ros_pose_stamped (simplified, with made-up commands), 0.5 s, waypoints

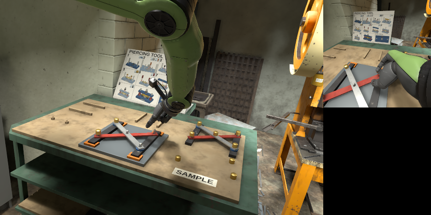R 377 -489 97, 19 52 -83, 94 -35 -1, 16, tips 15 25 124, 15 69 125, 6 43 74, -10 40 66. Base. Camera -385 -508 427, 94 -1 -34, 2 -99 10
pose: {position: {x: 0.3771, y: -0.4894, z: 0.0968}, orientation: {x: -0.788, y: -0.543, z: -0.236, w: 0.167}}
gripper: {position: 0.0158}
thumb: {thumb_x: 0.0149, thumb_y: 0.0251, thumb_z: 0.1243}
index: {index_x: 0.0153, index_y: 0.0686, index_z: 0.1251}
middle: {middle_x: 0.0063, middle_y: 0.0432, middle_z: 0.0736}
ring: {ring_x: -0.0098, ring_y: 0.0402, ring_z: 0.0657}
base: {forward: 0.0000, left: 0.0000, turn_left: 0.000}

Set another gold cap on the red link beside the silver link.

pose: {position: {x: 0.2676, y: -0.5949, z: 0.0920}, orientation: {x: -0.807, y: -0.499, z: -0.223, w: 0.224}}
gripper: {position: 0.0155}
thumb: {thumb_x: 0.0149, thumb_y: 0.0246, thumb_z: 0.1243}
index: {index_x: 0.0151, index_y: 0.0685, index_z: 0.1250}
middle: {middle_x: 0.0062, middle_y: 0.0433, middle_z: 0.0738}
ring: {ring_x: -0.0098, ring_y: 0.0402, ring_z: 0.0658}
